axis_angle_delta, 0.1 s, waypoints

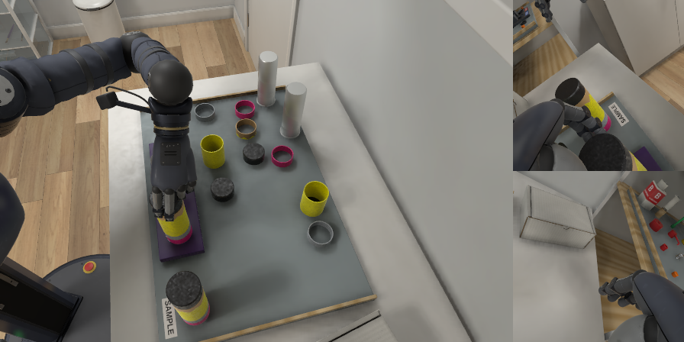R 463 -198 253, 0 0 -100, 100 0 0, 96, tips 15 -12 123, 21 106 124, 4 106 125, -13 107 122, -28 104 102. L 373 192 195, -13 -6 -99, -35 94 -1, 50, tips 15 -14 124, 25 -79 125, 7 -80 124, -10 -43 56, -22 -42 51. Base. Camera 604 -95 772, -11 56 -83, 98 22 2

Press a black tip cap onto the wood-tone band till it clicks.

right position: 0.1 0.1 0.0; rotation: -0.40 0.92 -0.01 0.1
left position: 0.0 0.2 -0.2; rotation: 0.33 0.81 -0.48 0.7; gripper: 5.1; thumb: 0.0 0.1 0.0; index: 0.0 -0.1 0.0; middle: 0.0 -0.1 0.0; ring: 0.0 -0.1 0.0; little: 0.0 0.0 0.0
base: 0.0 0.0 0.0
